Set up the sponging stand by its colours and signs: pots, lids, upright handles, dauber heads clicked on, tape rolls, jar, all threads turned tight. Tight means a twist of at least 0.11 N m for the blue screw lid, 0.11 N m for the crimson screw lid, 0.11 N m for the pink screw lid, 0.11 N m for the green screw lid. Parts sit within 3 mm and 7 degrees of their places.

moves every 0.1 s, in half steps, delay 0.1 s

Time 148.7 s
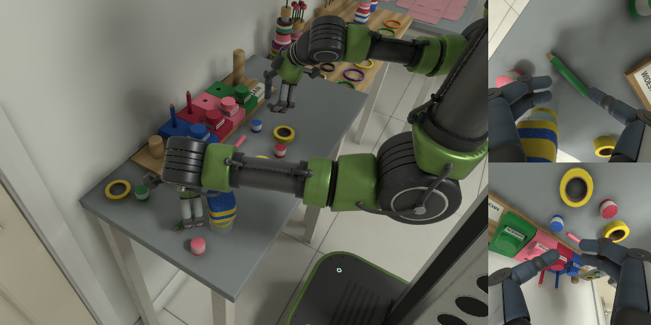C547 R519646439466593492532503405025t500478629i512520630m488521631e630596426 L475667370500600500480500598046t500532629i512469630m488469631e561596334

L501536503
L501542503
L502540501
L503526499
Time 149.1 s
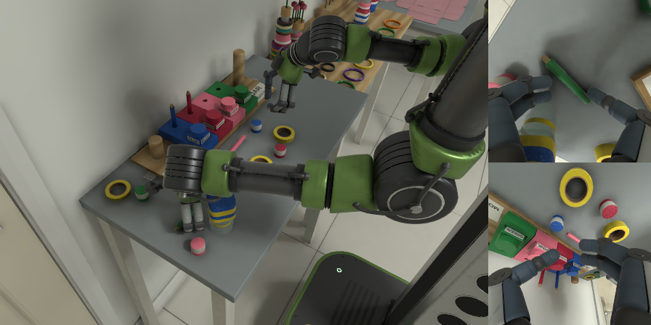C547 R519646439466593492532503405025t500478629i512520630m488521631e630596426 L475673371500600500480500598046t500532629i512469630m488469631e560596334

hold
hold
Lt500500501
Lt500500502
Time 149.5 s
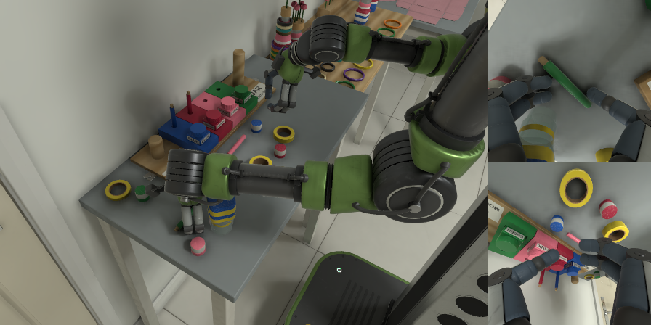C547 R519646439465593491532503405025t500478629i512520630m488521631e630596426 L475674371500600501480499598045t500532628i512469630m488469630e559596335

hold
Rm500499500 Lt500496501i500505500m500505500
Rt500503498i500498499m500497498
Rt500503500i500497500m500496500 Lt500496501
Rt500502499i500498499m500498499 Lt500496501i500505501m500505501
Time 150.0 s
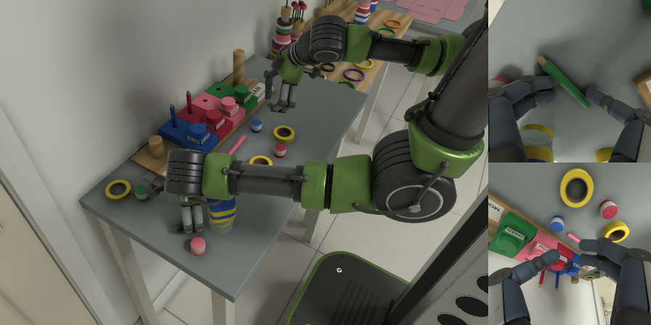C547 R519646439465593491532503405022t500480628i512519630m488519630e630596426 L474673371499600501480499598039t500530629i512473630m488473630e559596335

Rt500506498i500495499m500496499 Lt500496501
Rt500500501i500500501m500499500 Lt500496501i500505500m500505500
Rt500504499i500497499m500497499 Lt500496501i500505500m500505500
Rt500498502i500501501m500501501 Lt500496501i500505500m500505500
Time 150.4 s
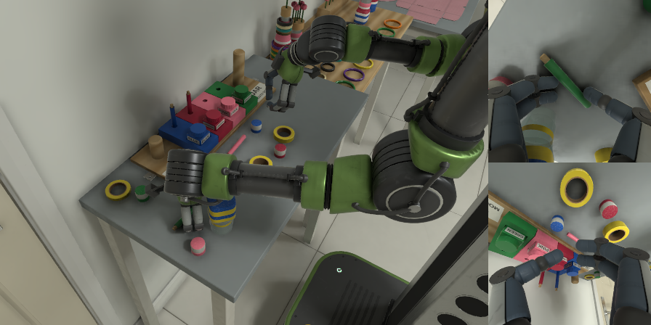C547 R519646439465593491532503405016t500483628i512516630m488516629e630596426 L474673371499600501480499598030t500526629i512479631m488479631e559596335

Rt500503499i500497499m500498500 Lt500496501i500505500m500505500
Rt500499501i500500501m500501501 Lt500496501i500505500m500505500
Lt500496501i500505500m500505500
Ri500501501 Lt500496501i500505500m500505500
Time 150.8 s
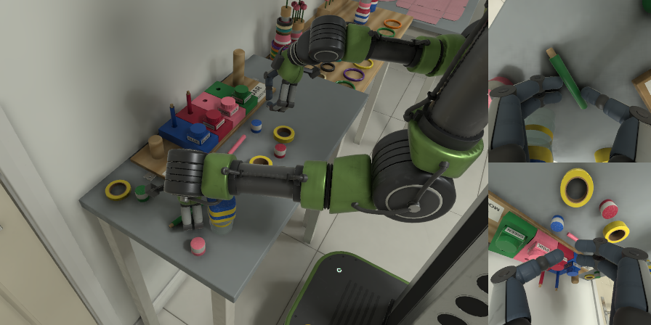C547 R519646439465593491532503405016t500483629i512516630m488516630e630596426 L474673371499600501480499598020t500522629i512485631m488485631e559596335

Lt500496501i500505500m500505500
Lt500496501i500505500m500505500
Lt500496501i500505500m500505500
Lt500496501i500505500m500505500
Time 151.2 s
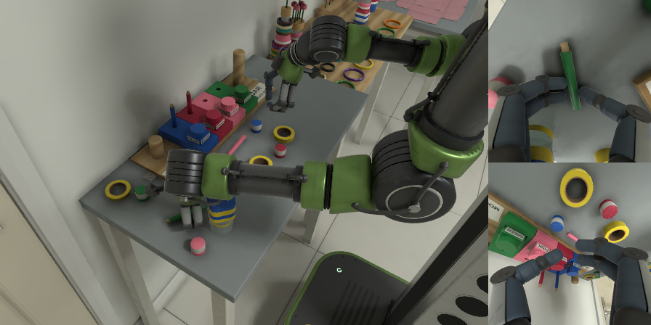C547 R519646439465593491532503405017t500483629i512516631m488516630e630596426 L474674371499600501480499598012t500519628i512490631m488490631e559596334

Lt500501501i500502500m500505500
Lt500501501m500500499
Lt500497499i500503498m500502498
L505508497t500492497i500506497m500504497
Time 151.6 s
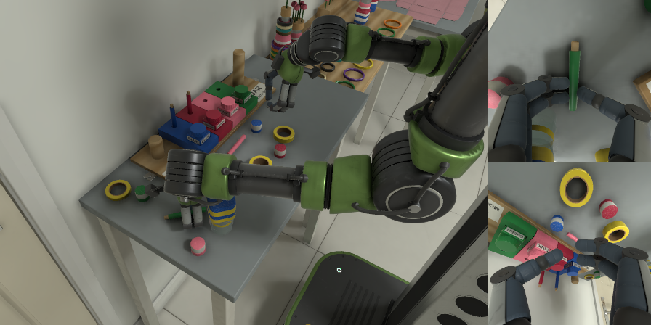C547 R519646439465593491532503405017t500483629i512516631m488516630e630596426 L474674371499600501480499598008t500518628i512492630m488493630e559596334

Lt500490495i500507496m500507496
hold
R497500497491506495500 L504492501498504499500i500507497
R488500490471514487500 L501468509499510504500t500492497
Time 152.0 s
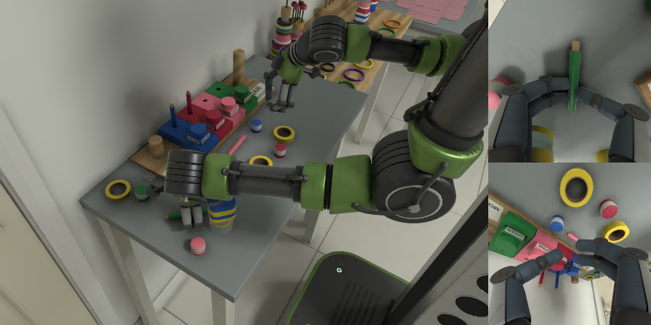C547 R519646439467594490531500405017t500483629i512516631m488516630e630596426 L475674371500600500481500598005t500516627i512492630m488494629e559596335

R477502486446526477500 L496438526496530513500
R472502483422536467500 L488410551494560527500i500507496
R470502482406544460500 L489402570490588539500
R472502483396546457500 L490406579488606544500
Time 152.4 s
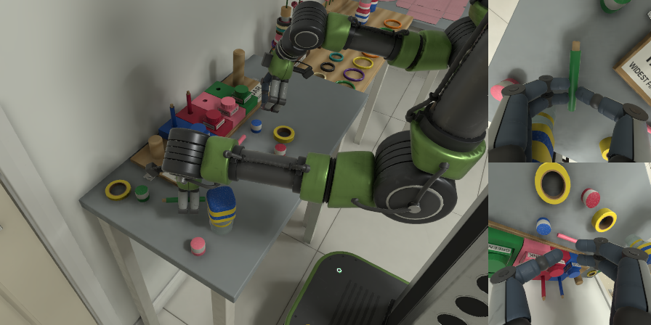C547 R515647435478587456507456410017t500483629i512516631m488516630e616596428 L472660379484599499515504599005t500516628i512492630m488494629e560596335

R472502483394548456500 L498418581487614548500
R474502483392548456500 L507434584489616549500
R468502475398546458500 L523454587489618549500
R458502466408542461500 L540474588489618549500
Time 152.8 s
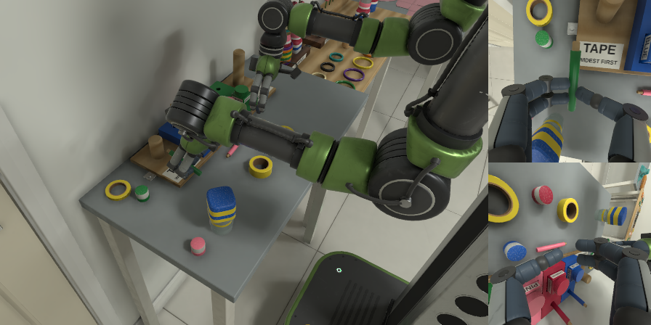C547 R510648432479558421475419447017t500483629i512516631m488516630e598592436 L472650391462592508564520574005t500516628i512492630m488494629e560596336

R447504454428532469500 L560494582488618551500
R440504445455520482500 L583512570488616551500
R449502450 L596522555490606545500
R468500467 L597526539491588537500
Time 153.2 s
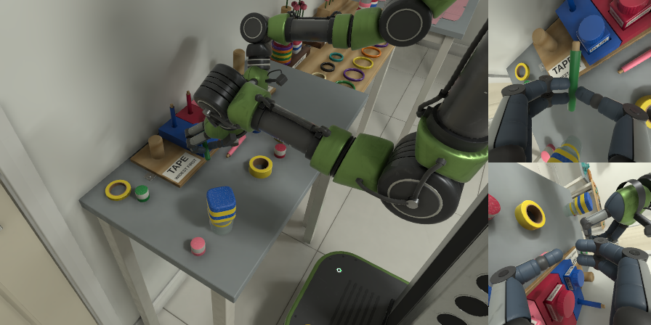C547 R501648424473534410458411479017t500483629i512516631m488516630e585586441 L483651404450581532587545521005t500516628i512492630m488494629e567596333

R485504474 L579522523494562525500i500508496m500507496
R490510465 L549514511
R488516457 L523506505498516506500
R487516456
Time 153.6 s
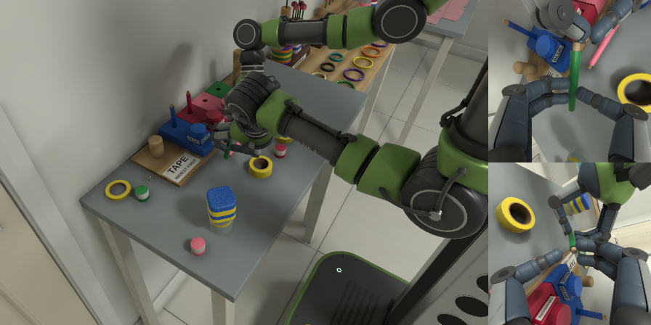C547 R498649418473534410458411480017t500483629i512516631m488516630e583585440 L493654407451576543583555496005t500516628i512493630m488494629e572596329

R489514461
R493510470
R498506479
hold
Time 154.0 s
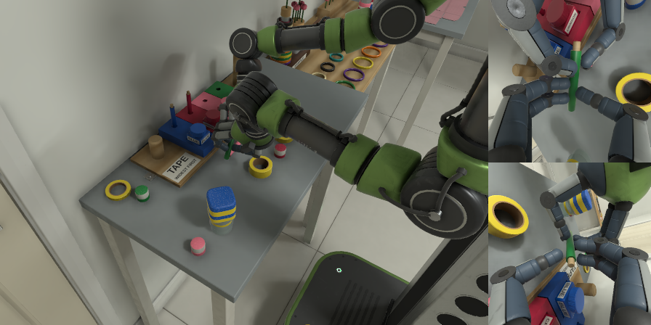C547 R496651413473534410458412480017t500483629i512516631m488516630e581584438 L493654408452576543583555495005t500516628i512493630m488494629e572596329

hold
R503500499
hold
hold
hold
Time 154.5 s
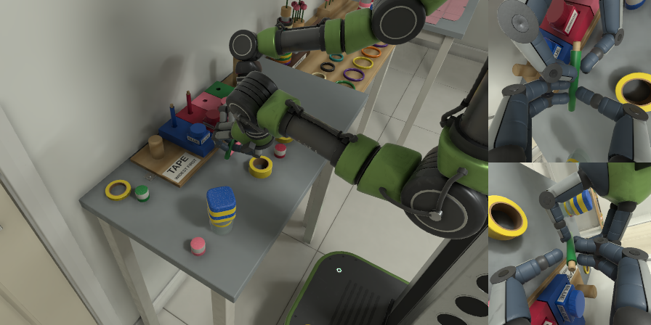C547 R496652412473534410458411479017t500483629i512516631m488516630e581584438 L493654408452576543583555495005t500516628i512493630m488494629e572596329

hold
L502498501
L501498503
hold
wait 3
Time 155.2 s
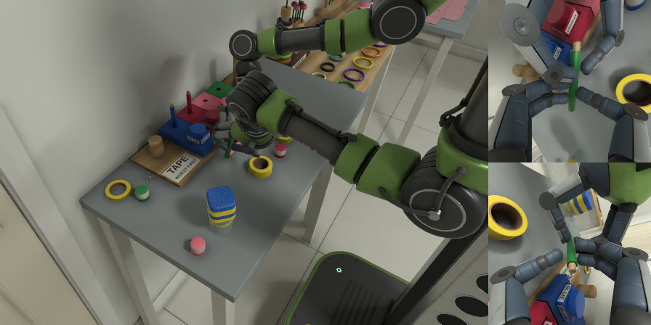C547 R496652412473534410458411479017t500483629i512516631m488516630e581584438 L493654408452576543583555495005t500516628i512493630m488494629e571596329

R505496510499504502500t500504500i500495500m500495500
R507494517497506503500
R507496517497506503500t500504500i500495500m500495500
Rt500504500i500495500m500495500
Rt500504500i500495500m500495500
